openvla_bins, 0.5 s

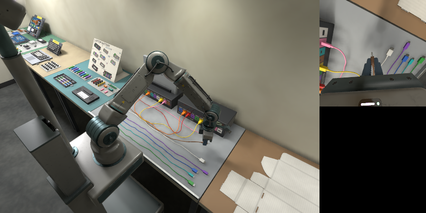R 253 200 998, 0 76 65, -21 64 -74, 9. Base. Camera 890, -1 -75 -66

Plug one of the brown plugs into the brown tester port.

130 101 155 127 76 83 0 128 128 128
